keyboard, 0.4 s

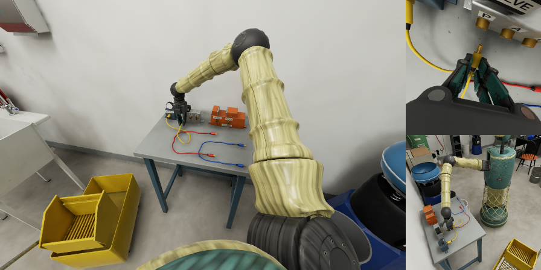R -139 574 849, 1 100 7, 98 0 -20, 15. Base. Head -40 39. Camera 629, 0 63 78, 100 0 0

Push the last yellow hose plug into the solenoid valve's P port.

> a4 r1 w19 k1 e1 x15
